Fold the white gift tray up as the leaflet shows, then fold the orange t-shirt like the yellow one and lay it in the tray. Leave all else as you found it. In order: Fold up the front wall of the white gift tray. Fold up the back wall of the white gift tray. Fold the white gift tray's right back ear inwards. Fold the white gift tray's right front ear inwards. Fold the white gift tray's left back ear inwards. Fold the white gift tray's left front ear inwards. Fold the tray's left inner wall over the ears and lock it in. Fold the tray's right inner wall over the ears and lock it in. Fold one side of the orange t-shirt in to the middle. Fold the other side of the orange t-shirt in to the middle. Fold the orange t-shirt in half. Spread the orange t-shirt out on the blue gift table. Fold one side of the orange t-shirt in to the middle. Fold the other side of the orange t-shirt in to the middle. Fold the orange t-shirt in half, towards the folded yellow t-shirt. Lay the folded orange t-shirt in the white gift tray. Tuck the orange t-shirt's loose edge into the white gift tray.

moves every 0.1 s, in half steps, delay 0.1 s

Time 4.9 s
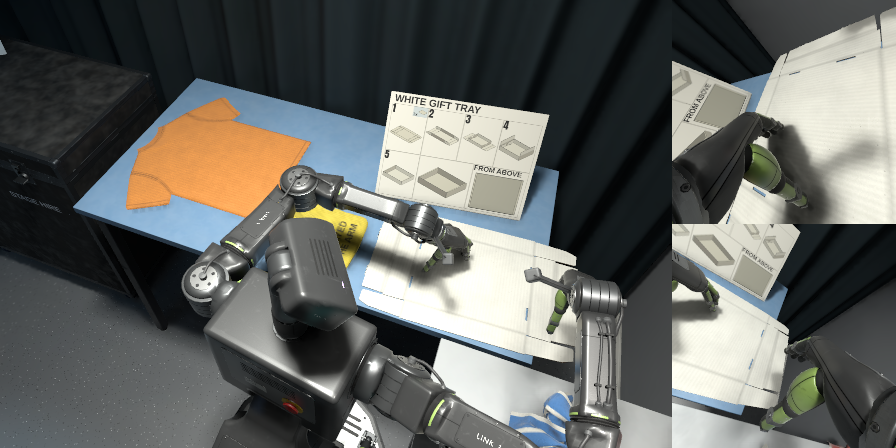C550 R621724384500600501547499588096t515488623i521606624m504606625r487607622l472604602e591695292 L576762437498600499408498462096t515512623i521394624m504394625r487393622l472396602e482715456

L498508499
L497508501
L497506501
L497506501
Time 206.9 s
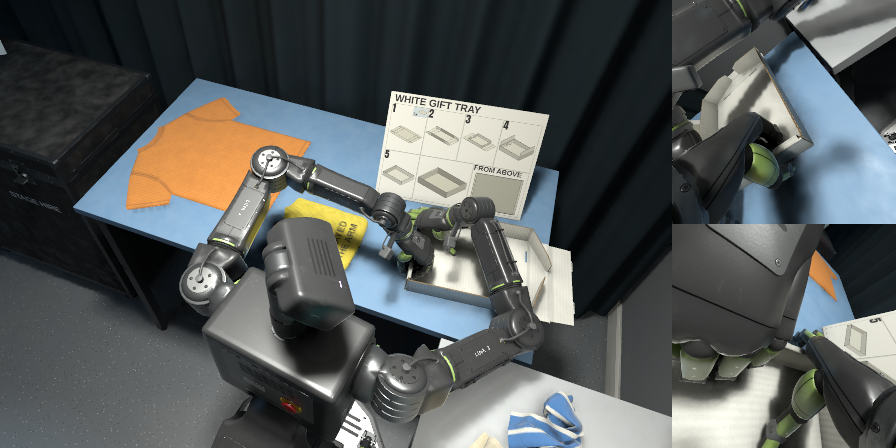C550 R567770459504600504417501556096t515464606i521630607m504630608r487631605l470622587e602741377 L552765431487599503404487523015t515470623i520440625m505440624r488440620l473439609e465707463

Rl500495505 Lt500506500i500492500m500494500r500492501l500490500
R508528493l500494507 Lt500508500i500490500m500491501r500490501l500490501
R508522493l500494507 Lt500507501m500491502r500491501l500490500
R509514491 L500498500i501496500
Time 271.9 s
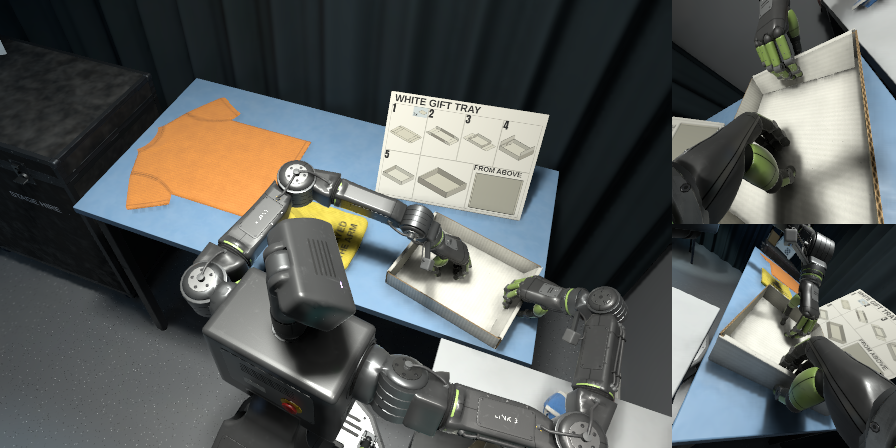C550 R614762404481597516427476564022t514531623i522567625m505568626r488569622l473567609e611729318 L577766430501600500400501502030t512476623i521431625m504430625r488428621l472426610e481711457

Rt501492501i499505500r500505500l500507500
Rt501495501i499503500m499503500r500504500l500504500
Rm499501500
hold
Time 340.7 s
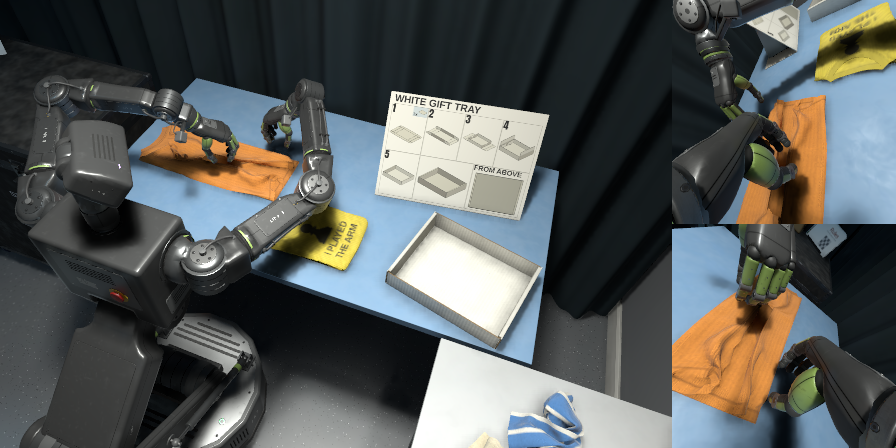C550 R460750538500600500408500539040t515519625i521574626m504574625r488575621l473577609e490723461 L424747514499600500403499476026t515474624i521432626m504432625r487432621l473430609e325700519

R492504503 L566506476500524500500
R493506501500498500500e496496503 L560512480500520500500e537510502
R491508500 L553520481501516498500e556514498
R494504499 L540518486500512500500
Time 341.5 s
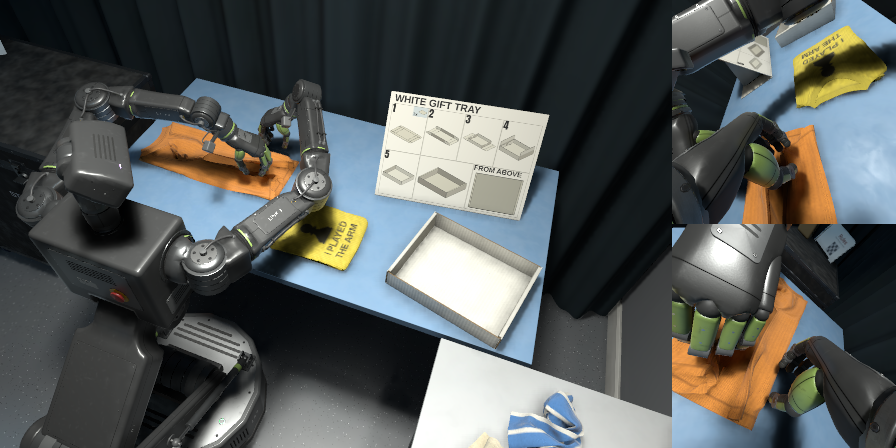C550 R458752539501600500406500534040t515519625i521574626m504574625r488575621l473577609e488723463 L445752507499600500400499500026t515474624i521432626m504432625r487432621l473430609e346705519

L497498501
R501498498t500498500i500502500m500502500r500502500l500502500 Lt500506500i500494500m500494500r500493500l500494500
R502502496 L499502497t500509500i500491500m500492500r500491500l500491500
R503504495 L503504495m500493500
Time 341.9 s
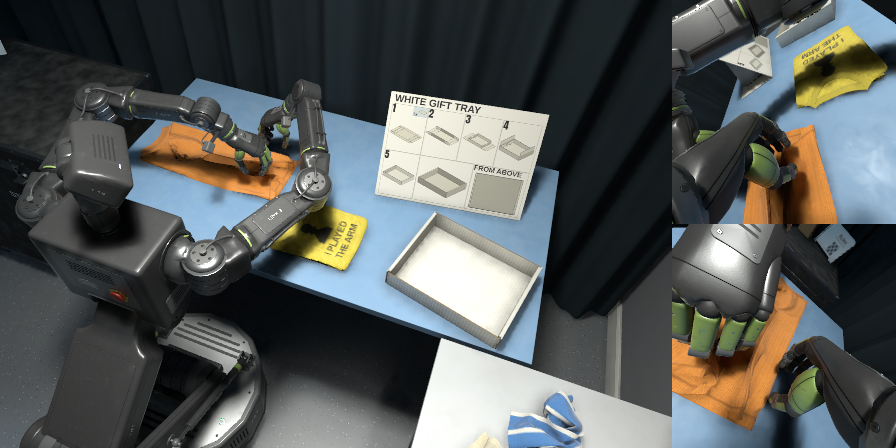C550 R459752539501600500406500535041t515519625i521575626m504575625r488575621l473577609e488723463 L445752507500600500400500500029t515475624i521431626m504431625r487431622l473429609e346705519

R507510494 L506510492
R510516493 L509516491
R511520492 L511520490
R511520490 L514520489500498500500
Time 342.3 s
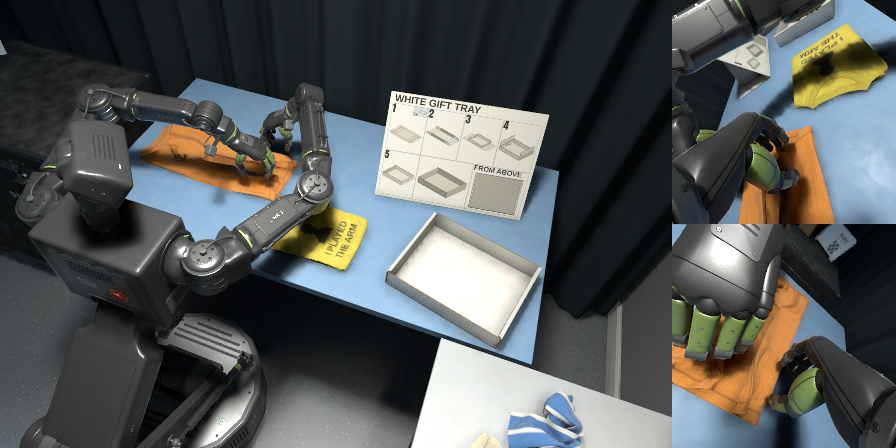C550 R460755538501600500406500535044t515517625i521576626m504576625r488577621l473579609e490725461 L446755506499600500400499500044t515482624i521424626m504424625r487423622l473421609e347706519

R513518491 L512522488
R513518491 L512520488
R512520493 L510518489
R511518492 L510518489
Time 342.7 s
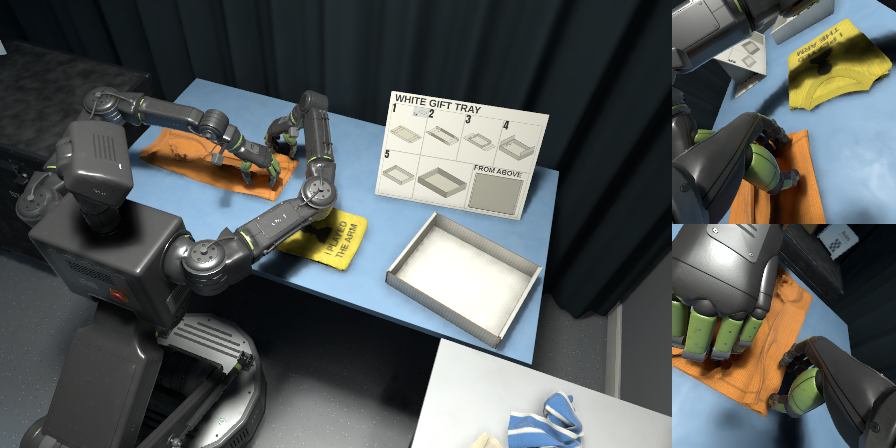C550 R464760536501600500406500535044t515517625i521576626m504576625r488577621l473579609e492728459 L450760504499600500400499499044t515483624i521423626m504424625r487423622l473421609e351708519

R508512493 L506514492501498498500
R504506495 L503508495
R499502497
hold
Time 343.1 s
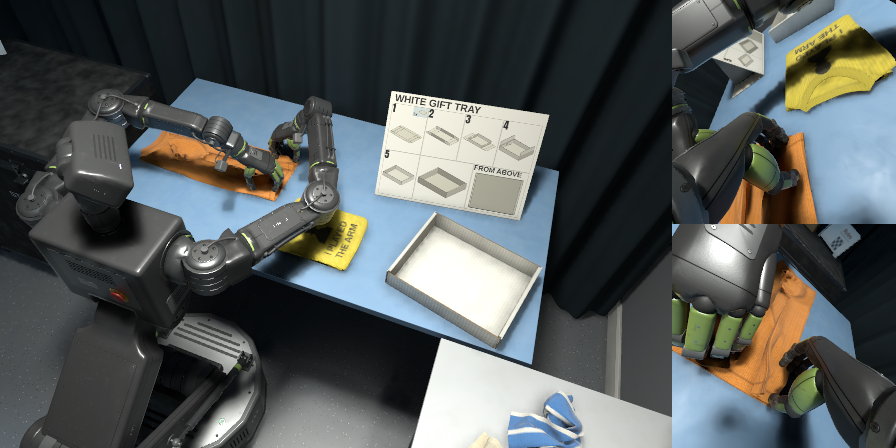C550 R466763535501600500406500535044t515517625i521576626m504576625r488577621l473579609e493730458 L452763502500600500400500498044t515483624i521423626m504424625r487423622l473421609e353709518

hold
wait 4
R496496498
hold
hold
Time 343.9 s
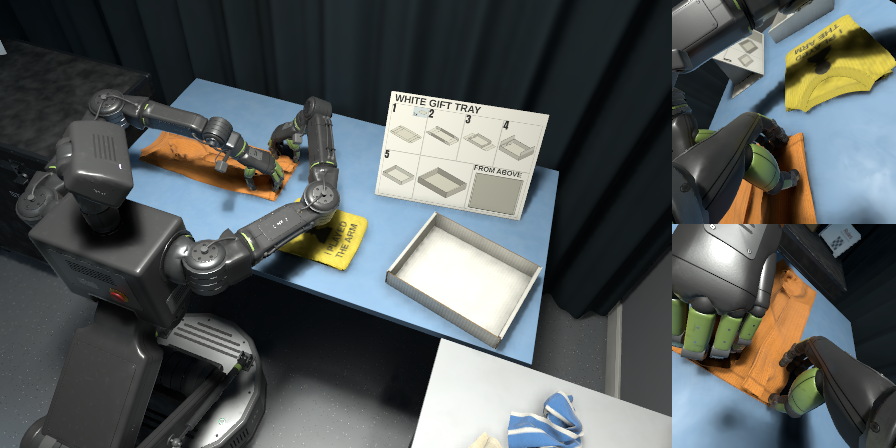C550 R466763535501600500406500535044t515517625i521576626m504576625r488577621l473579609e493730458 L452763502500600500400500498044t515483624i521423626m504424625r487423622l473421609e353709518

hold
R498498499 L496500498
R498502499 L496502498
R498504499 L498504499
R498506499 L498506499
R498506499 L498506499
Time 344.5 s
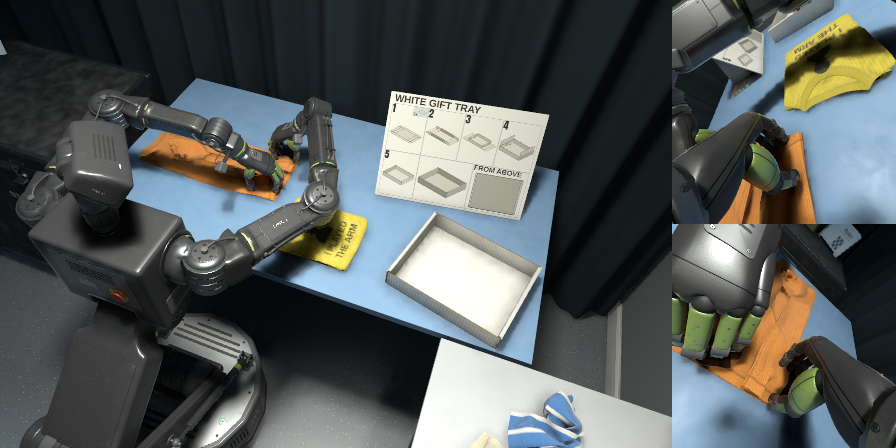C550 R466764535501600500406500535044t515517625i521576626m504576625r488577621l473579609e493730458 L452764502500600500400500498044t515483624i521423626m504424625r487423622l473421609e353710518

R496506498 L498506499
R496504498 L498506499
R498504499 L498506499
R498506499 L496506498
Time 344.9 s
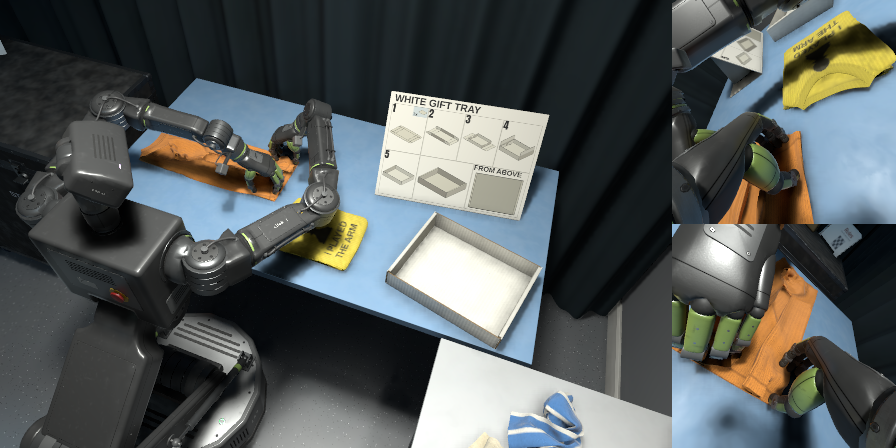C550 R466765535501600501406500535044t515517625i521576625m504576625r488577621l473579609e493731457 L452766502500600500400500498044t515483624i521424626m504424625r487423622l473421609e353710519

Rm500501500 L496506498
hold
R498506499i500501500 L497508501m500499501
hold
R498508499 Lm500498501
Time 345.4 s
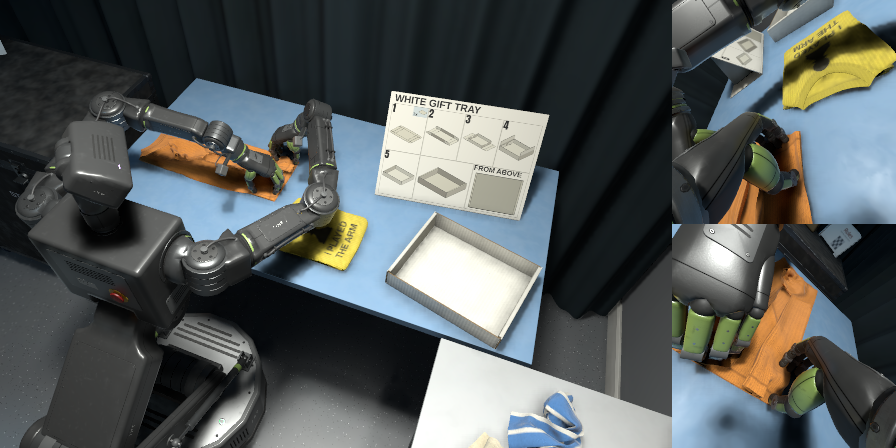C550 R466765535500600501406500535044t515517625i521576625m504576625r488577621l473579609e493731457 L452766502501600501400501498043t515483624i521424625m504425625r487423622l473421609e353711519

hold
Rt500501499
Lm499497501
Ri500502500m500502501
L496506500
Rt500504500i500496500m500496500r500495500l500494500 Lt500495500i500505500m500504500r500505500l500505500
R496506500 L494506499m500505500
R493508501m500495500l500494500 L491506500m500505500r500505500l500505500
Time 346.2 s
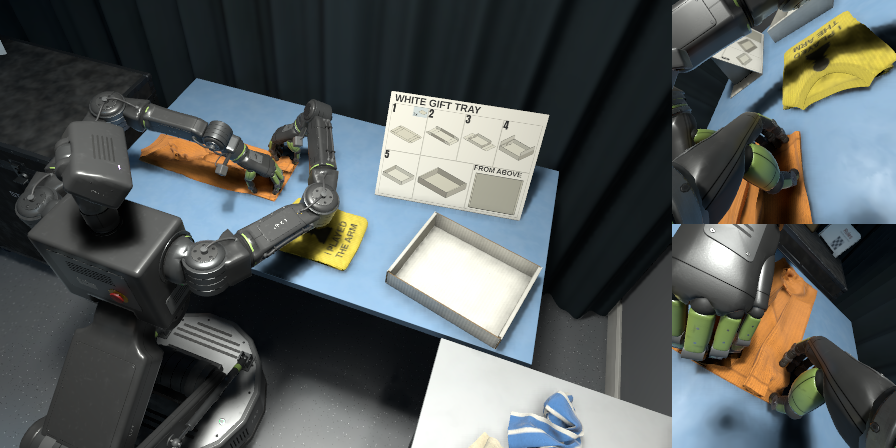C550 R466765535500600501406500535041t515519624i521575625m504574625r488574621l473575609e493731458 L452766502501600500400501499040t515481624i521425625m504425625r487426622l473424609e353711519

R493508501t500503500i500496500m500495500r500496500l500494500 L489506499t500496500i500505500m500505500r500505500l500505500
R494506499i500496500m500496500r500496500 L487508499t500496500i500505500m500505500r500505500l500505500
R494506499t500503500i500496500m500496500r500496500l500495500 L487508499t500496500i500505500m500505500r500505500l500505500
R493508501m500496500r500496500l500495500 L489506499t500496500i500505500m500505500r500505500l500505500
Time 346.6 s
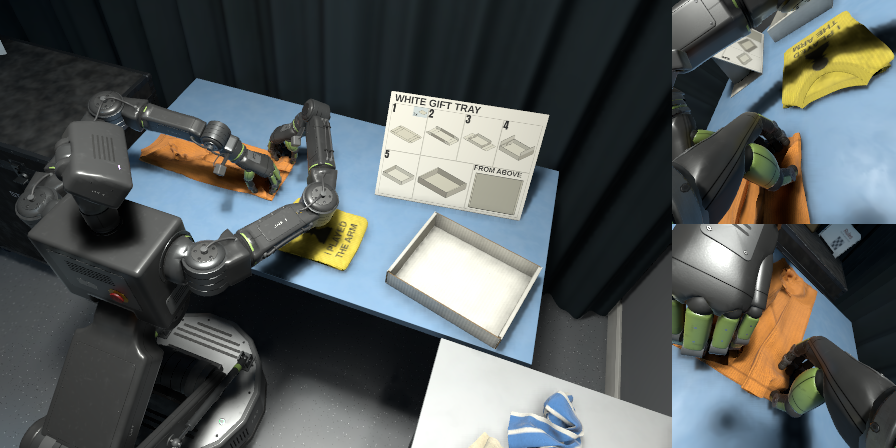C550 R464765536500600501406500535033t515521624i521570625m504569625r488569621l473569609e492731458 L451766502501600500400501498030t515476624i521431625m504431625r487432622l473430609e352711519

R493508501t500503500i500497500m500496500r500496500 L489508499t500496500i500505500m500505500r500505500l500505500
R493508501t500504501i500497501m500496501r500496500l500496500 L489508499t500496500i500505500m500505500r500505500l500505500
R493506501t500499501m500496501r500496500l500496500 L487508499t500496500i500505500m500505500r500505500l500505500
R493508501i500497500m500496500r500496500l500496500 L487508499t500496500i500504500m501505500r500505500l500505500
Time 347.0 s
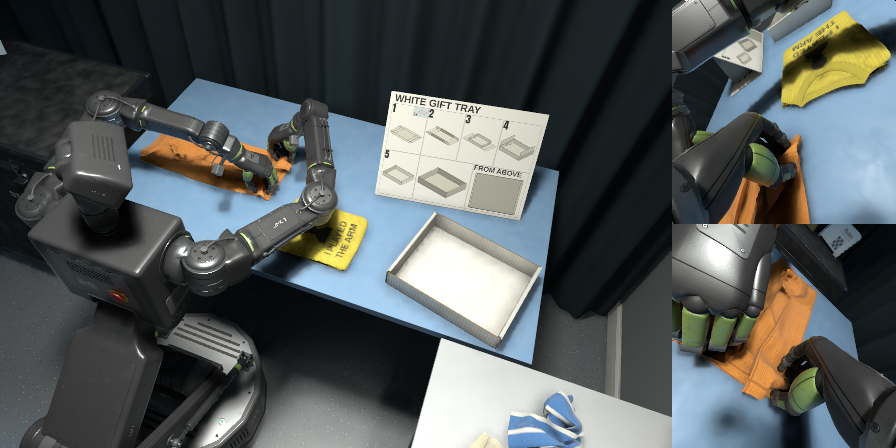C550 R463765536500600501406500535025t515524624i521565625m504564625r488564621l473563609e492731459 L449766502501600500400501498020t515471624i521436625m503437625r487438622l473436609e351711519

R493508501i500496500m500495500r500496500l500496500 L487508500t500496500i500505500m501505500r500505500l500505500
R493508501i500496501m500495500r500496500l500496500 Lt500495500i500505500m500505500r500505500l500505500
R493508501m500495500r500496500l500496500 L489508499t500495500i500505500m500505500r500506500l500505500
R493508501i500496500m500495500r500496500l500496500 L487508499t500495500i500505500m500505500r501506500l500505500
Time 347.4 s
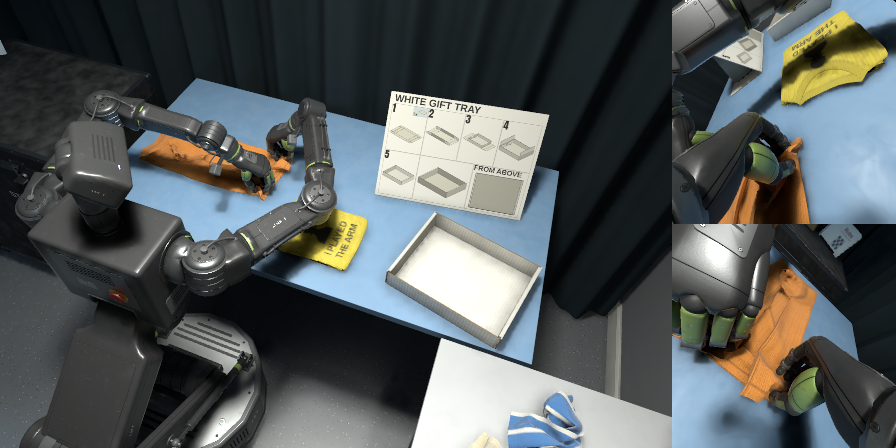C550 R462765537500600501406500535022t516521625i521559625m504558625r488559621l473558609e491731459 L448766502501600500400501498010t515467625i521442625m504442626r487444622l473443609e350711520

Ri500495500m500495500r500496500l500496500 Lt500495500i500505500m500506500r501506500l500505500
R496506500i500495500m500495500r500496500l500496500 L490508498t500494500i500505500m500506500r500506499l500505500
Ri500495500m500495500r500496500l500495500 Lt500493499i500506499m500506499l500504500
R498508499i500495500m500495500r500496500l500495500 Lt500491499i500507499m500502499l500503500
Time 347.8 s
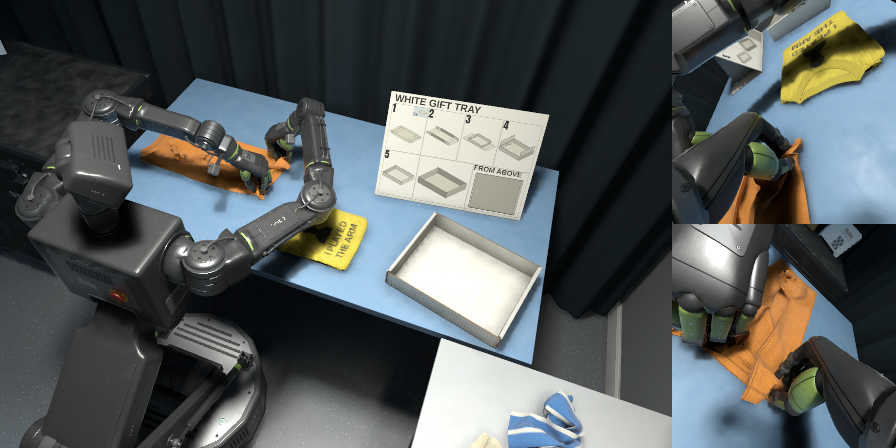C550 R460765537500600501406500535016t516521625i521553625m504552625r488554621l472553609e491731460 L447766502501600501400501498002t515464625i521446626m504447626r487451622l473449609e348711520

Ri500495499m500495500r500496500 Lt500496499
Rt499513498m500498499r500495500 L495508497t502482494i499509497m501506498
Rt501528493i499490496m501495497 Lt504468486i499516493m501511495
Rt503539486i498484492m501492495 Lt506459478i498521489m501514493
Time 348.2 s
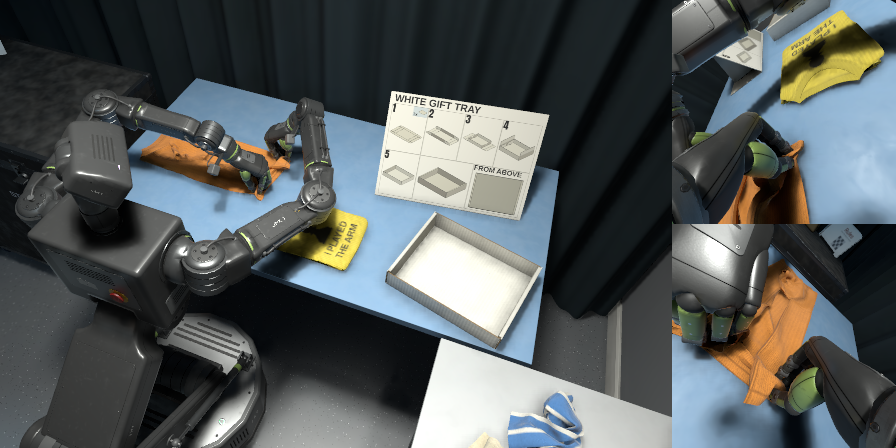C550 R460765537501600501406500535007t516526624i521548625m504547625r488548622l473549609e491731460 L447766502501600501400501498000t514463626i521448626m504447626r487452622l473451609e348710520

Rt503536484i498481491m501490495 Li496520490
Lt505460479i494518491
Rt503535484i497480490m501490495 Li496520490m504511494
Ri497480490
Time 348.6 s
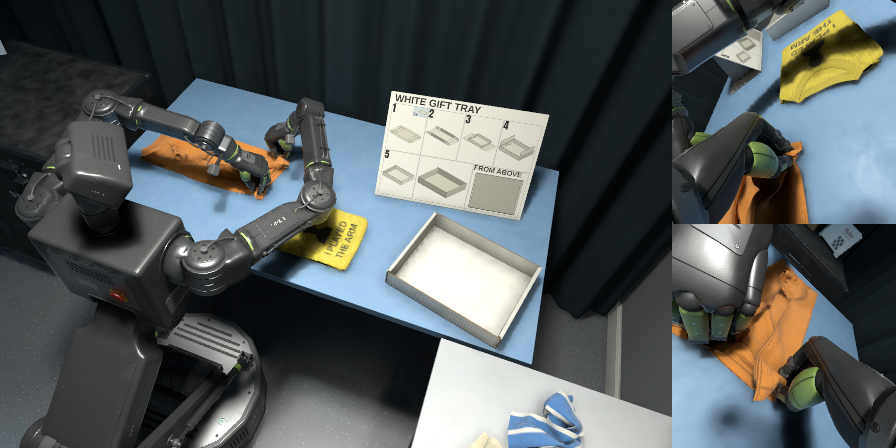C550 R460765537500600501406500535000t516532624i521548625m504546625r488547621l473549609e491731460 L447766502500600501400500498000t514461625i522448626m501449625r487453621l473451609e348710520

Rt504536484 Lm503512494
Rt504537483 L496506498
hold
R501506498
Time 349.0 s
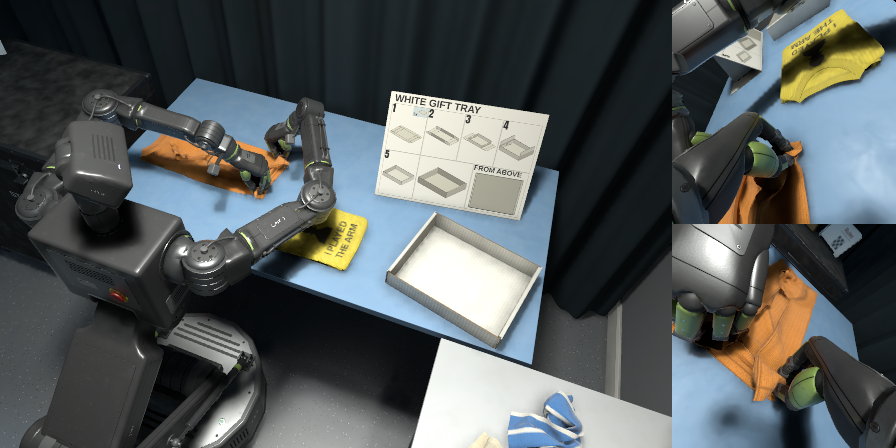C550 R460765537500600501406500535000t516533624i522548625m504547625r488547621l473549609e491731460 L447766502500600501400500498000t516460625i522448626m509448626r487453621l473451609e348710520

R501502498 L498502495
R504494497 L501494494
R508480497497500501500 L503480493
R510464498 L508464493497502501500
R507454499 L509454491
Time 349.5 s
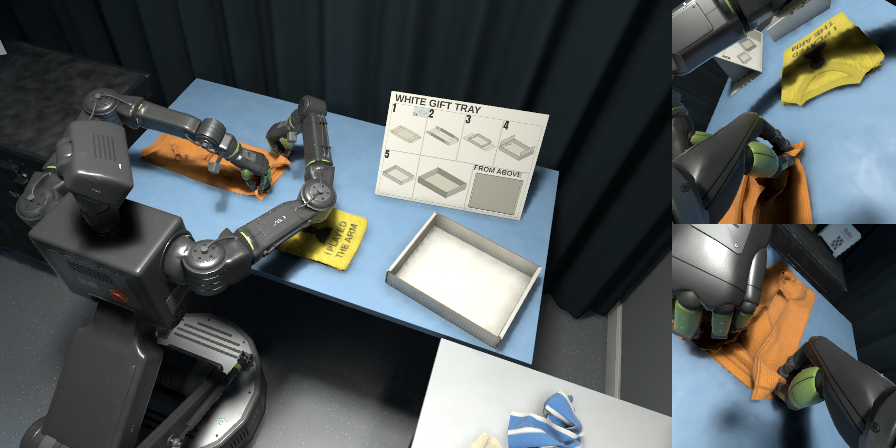C550 R462763537500600499406500535000t517534624i522549625m504545625r488547621l473549609e491730460 L447763502500600500400500499000t516460625i522448626m509448626r487452621l473451609e349709519

R506452496i496479489 L508452493500500500500
R509452495 L507452494
R509452495 L509452495500498500500
R508452497 L509452495
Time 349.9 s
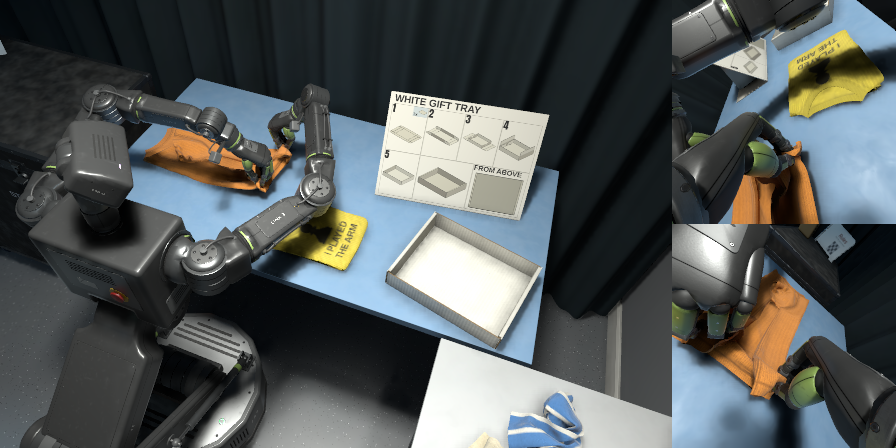C550 R464753536500600499406500535000t517535624i522550625m504545625r488547621l473549609e490726461 L450754500499600500400499499000t516460625i522448626m509448626r487452621l473451609e351705518

R506452496 L506452496500498500500
R504452497 L504452497500498500500
R499450497 L501452498500498500500
R498450499e489466506 L496450498500498500500
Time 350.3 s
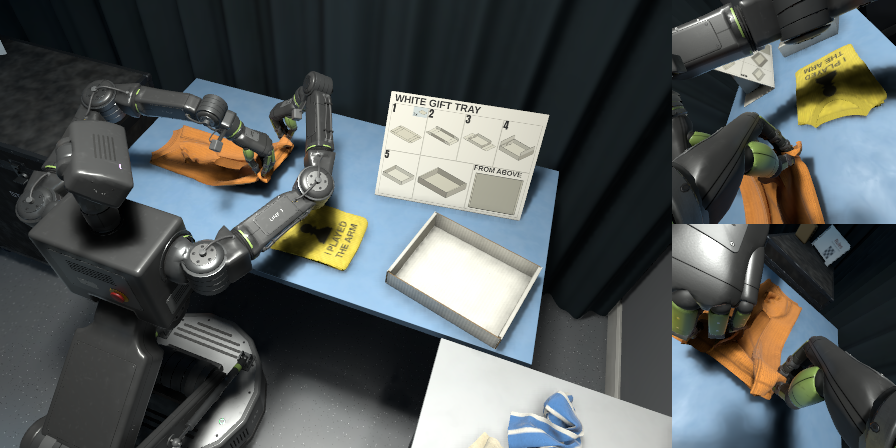C550 R466743536500600499406500535000t517535624i522550625m504545625r488547621l473549609e489720462 L452743500499600499400499498000t516460625i522448626m509448626r487452621l473451609e353700516

R496448498 L496448498500496500500
R494446499 L494448499
R493450501 L491448500500498500500
R492454503 L489452504500496500500
